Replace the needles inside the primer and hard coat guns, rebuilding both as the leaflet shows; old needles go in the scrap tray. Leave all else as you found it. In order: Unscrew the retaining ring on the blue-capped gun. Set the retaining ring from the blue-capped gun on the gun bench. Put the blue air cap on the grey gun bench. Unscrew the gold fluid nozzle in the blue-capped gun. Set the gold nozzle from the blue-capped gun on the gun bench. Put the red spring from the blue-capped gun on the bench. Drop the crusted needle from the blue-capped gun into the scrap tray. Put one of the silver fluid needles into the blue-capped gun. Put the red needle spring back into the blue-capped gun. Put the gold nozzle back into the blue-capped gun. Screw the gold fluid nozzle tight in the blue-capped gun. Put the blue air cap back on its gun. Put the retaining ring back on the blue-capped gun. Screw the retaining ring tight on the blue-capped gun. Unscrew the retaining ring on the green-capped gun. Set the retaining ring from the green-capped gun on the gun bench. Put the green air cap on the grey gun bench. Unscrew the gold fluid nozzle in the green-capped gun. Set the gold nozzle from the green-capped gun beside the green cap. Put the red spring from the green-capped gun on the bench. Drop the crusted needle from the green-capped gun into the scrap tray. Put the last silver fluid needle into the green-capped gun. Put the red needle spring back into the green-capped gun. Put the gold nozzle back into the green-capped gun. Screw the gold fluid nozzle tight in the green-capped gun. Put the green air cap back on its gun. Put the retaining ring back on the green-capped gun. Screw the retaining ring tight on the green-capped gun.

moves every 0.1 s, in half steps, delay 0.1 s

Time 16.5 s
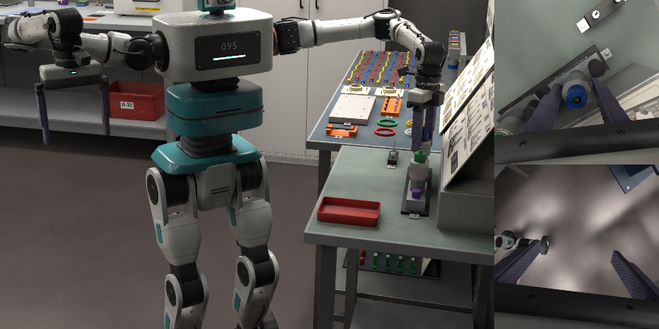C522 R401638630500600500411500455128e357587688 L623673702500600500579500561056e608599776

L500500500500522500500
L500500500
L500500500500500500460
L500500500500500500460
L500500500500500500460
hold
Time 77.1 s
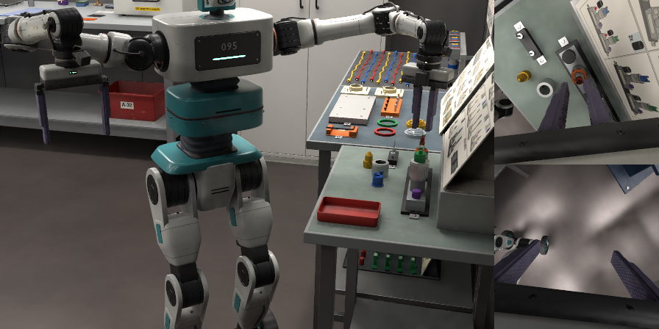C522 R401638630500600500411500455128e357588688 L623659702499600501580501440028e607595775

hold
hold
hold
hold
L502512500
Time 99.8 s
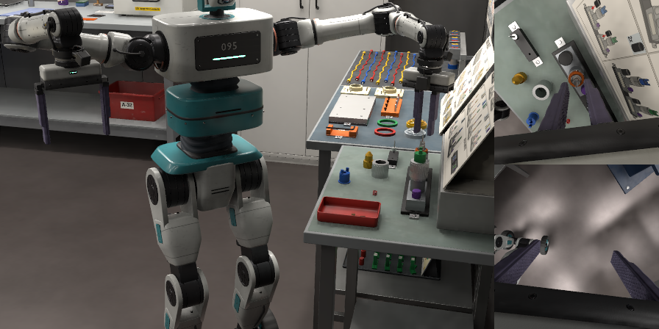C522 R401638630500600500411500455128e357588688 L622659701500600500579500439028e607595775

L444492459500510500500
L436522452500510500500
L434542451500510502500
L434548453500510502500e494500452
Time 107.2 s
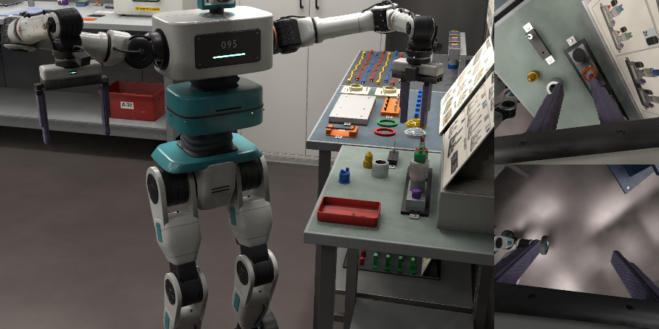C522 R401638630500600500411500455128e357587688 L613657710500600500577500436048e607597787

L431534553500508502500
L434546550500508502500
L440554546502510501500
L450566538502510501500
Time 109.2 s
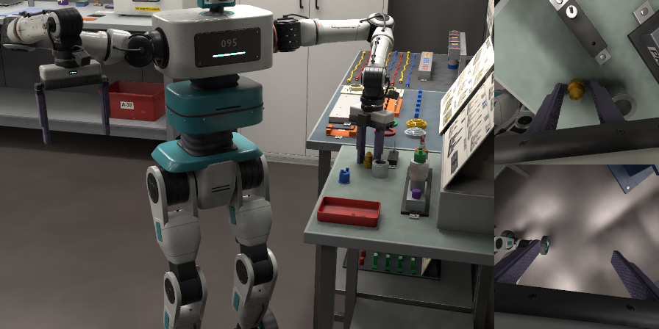C522 R401638630500600500411500455128e356587688 L591695727500600500568500426048e606607798

L500500500500500500460
L500500500500500500460
hold
L500500500500500500460
L500500500500500500470
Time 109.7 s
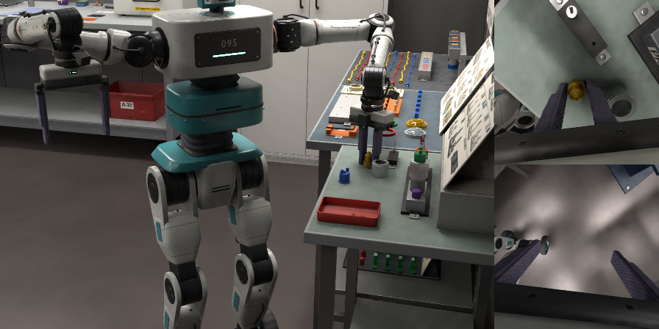C522 R401638630500600500411500455128e356587688 L591695727500600500568500426029e606607798

hold
hold
L500492500e499514504
L500480498
L505452497500496500500
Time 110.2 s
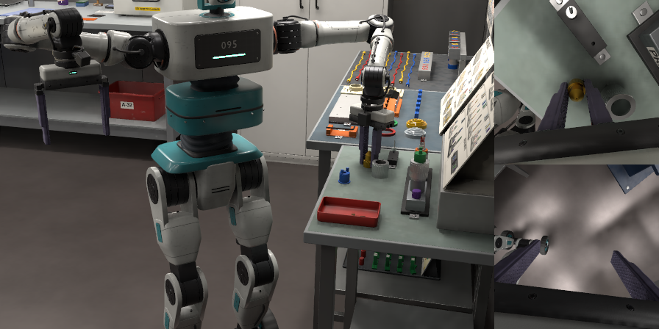C522 R401638630500600500411500455128e357588688 L591694727500600500568500426029e605609799

L514426488500494500500
L526418481500492502500
L538420472502492500500
L548426463502490500500
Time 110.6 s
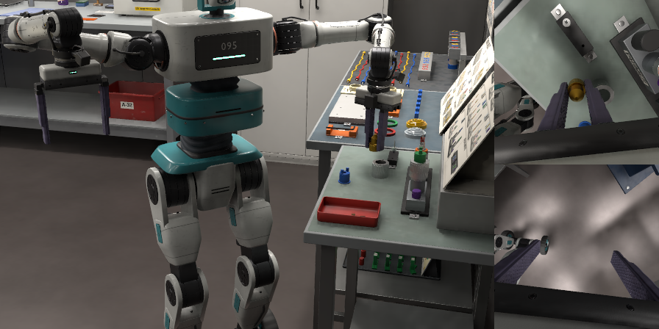C522 R401638630500600500411500455128e357588688 L596677723499600500572500430029e606606798

L557432457500490500500
L562440451500492500500
L565448448500492498500e507468445
L569456447500490498500
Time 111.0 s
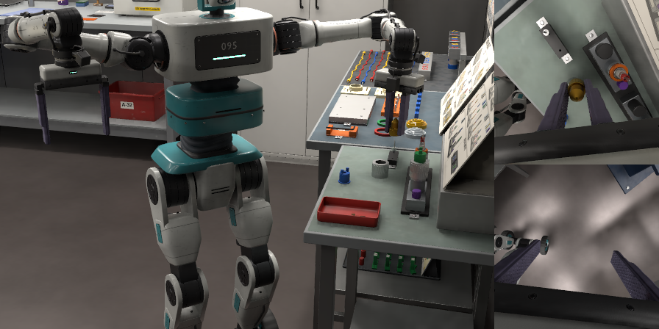C522 R401638630500600500411500455128e357588688 L609663713499600500576501435029e607601787

L571462447500490498500
L559480456500494498500
L544494468500496498500
L523500484
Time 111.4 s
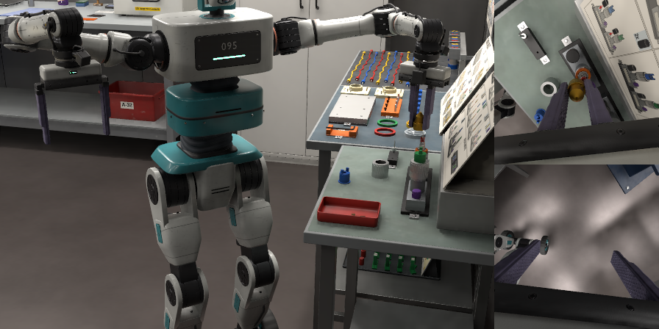C522 R401638630500600500411500455128e357588688 L622658703499600500580501440029e608597776

L507502496500498498500
hold
L500500500
L500500500
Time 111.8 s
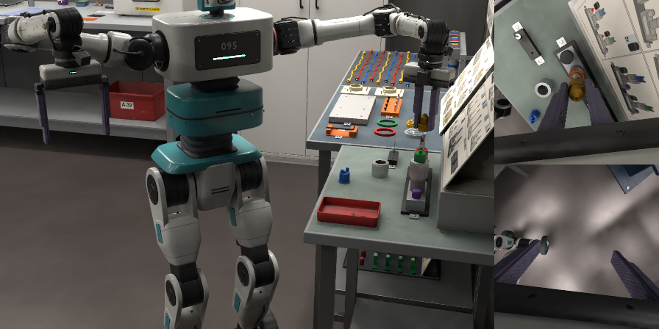C522 R401638630500600500411500455128e357588688 L623658703500600500580500440029e608597776

L500508500
L500516500
L500528500
L500538498
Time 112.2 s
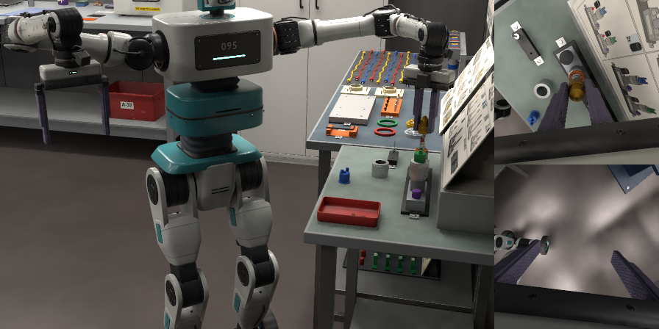C522 R401638630500600500411500455128e357588688 L623662702500600500580500440029e608598776

L498544500
L500540500
L500532500
L500524500
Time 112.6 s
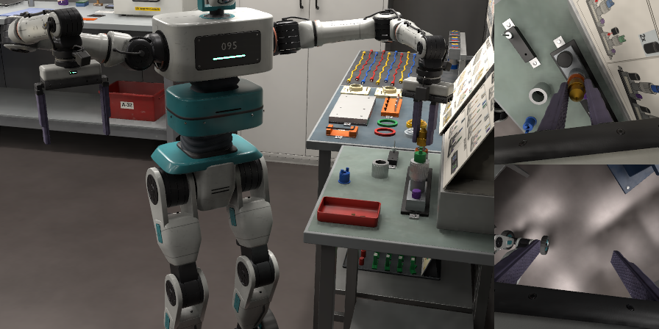C522 R401638630500600500411500455128e357588688 L623670702499600500580501440029e608601776

L500512500
L500504500
hold
hold
L500504500500544500500
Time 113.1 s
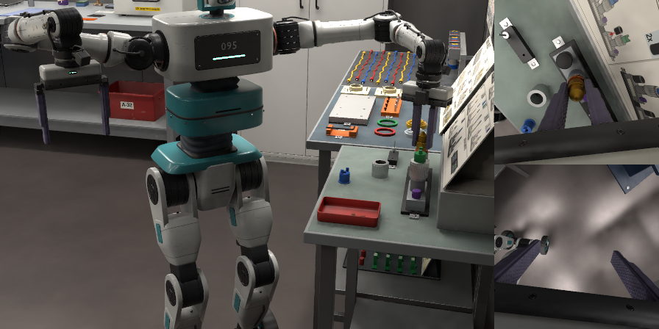C522 R401638630500600500411500455128e357588688 L623671702500600500580500440029e608601776

L500504500500588500500e500496498
L500504500500602500500
L500504500498604500500
L500504500498606500500
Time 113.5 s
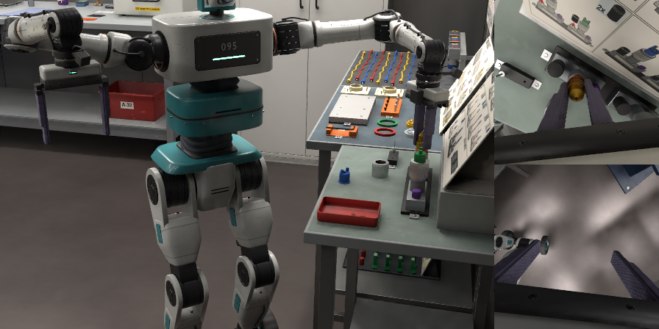C522 R401638630500600500411500455128e357588688 L623671702500600500523500403029e608601776

L500504500500604500500
L500504500500604500500e500498500
L500504500498604500500
L500504500498604500500
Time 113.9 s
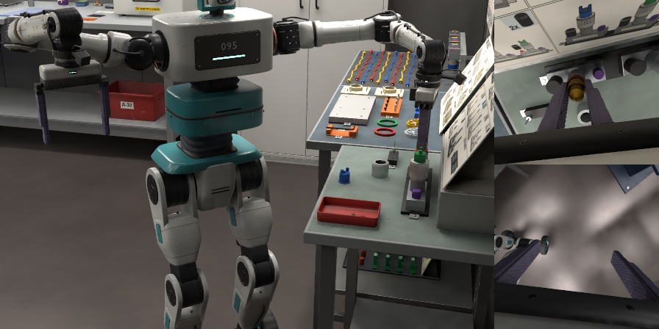C522 R401638630500600500411500455128e357588688 L623672702499600500447500415029e608602776

L500504500498604500500
L500504500498604500500e500498500
L500504500498604500500
L500504500498604500500
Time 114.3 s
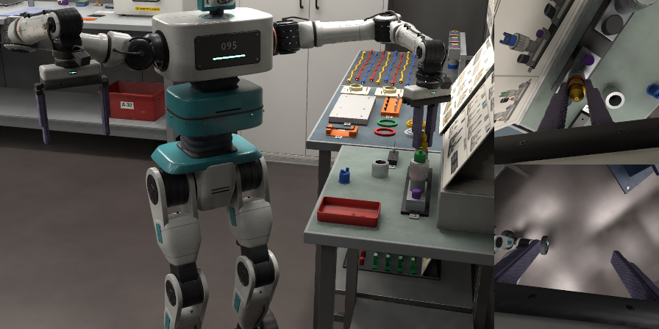C522 R401638630500600500411500455128e357588688 L623672702500600500403500477029e608602776

L500504500498604500500
L500504500500604500500
L500504500500606500500e499498504
L500504500498606500500
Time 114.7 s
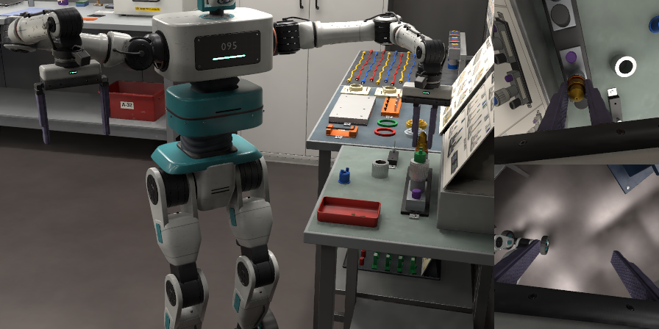C522 R401638630500600500411500455128e357588688 L623672702500600500415500552029e608602776

L500504500500604500500
L500504500500604500500
L500504500498604500500e500496500
L500504500498604500500
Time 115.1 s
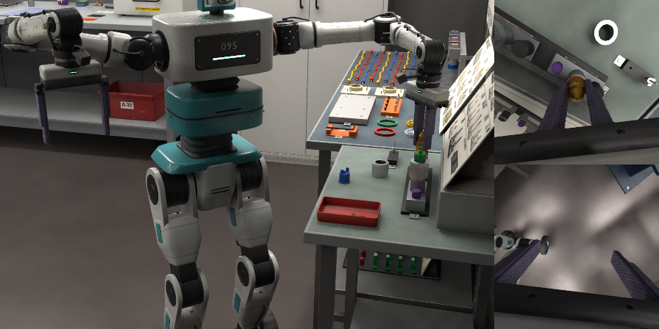C522 R401638630500600500411500455128e357588688 L623672702500600500477500597029e608602776

L500504500498604500500
L500504500498604500500
L500504500498604500500
L500504500498604500500e500502502
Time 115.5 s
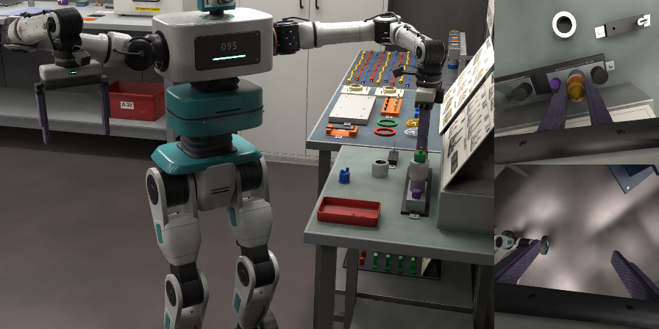C522 R401638630500600500411500455128e357588688 L623672702500600500552500585029e608603776

L500504500498596500510
L500504500498560500500
L500504500498522500500
hold
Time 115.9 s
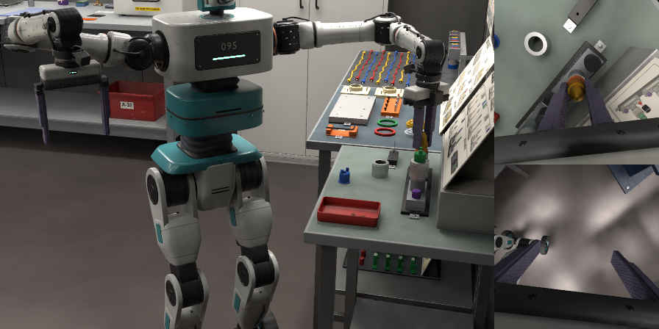C522 R401638630500600500411500455128e357588688 L623672702500600500585500553039e608603776

L502500500500492500500
L500498500500454500500
L500498500500412500500e500492498
L500498500500392500500
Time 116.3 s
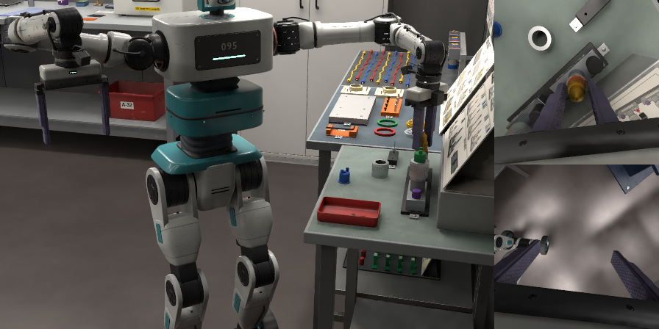C522 R401638630500600500411500455128e357588688 L623672703500600500562500578039e608603776

L500496498500390500500
L500498500500390500500
L500500500500390500500
L500500500500390500500e500492498
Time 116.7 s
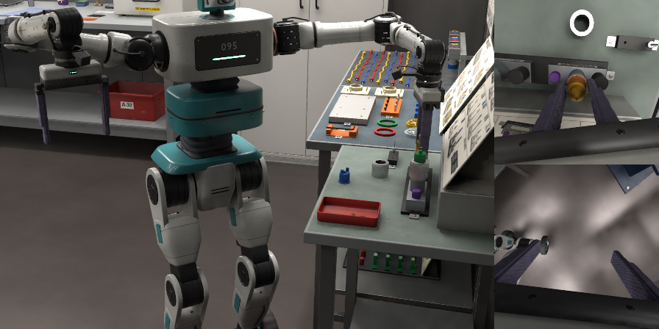C522 R401638630500600500411500455128e357588688 L623672702500600500484500599039e608603776

L500500500500390502500
L500500500500390500500
L500502502500388500500
L500500500500388500500
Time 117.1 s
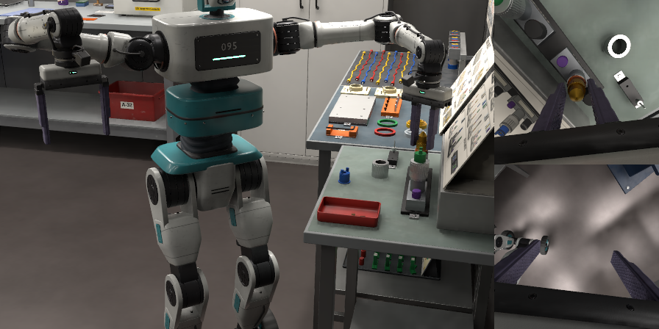C522 R401638630500600500411500455128e357588688 L623672702500600500416500554039e608603776

L500500500500390502500e500494498
L500500500500390502500
L500498500500390500500
L500500500502390500500
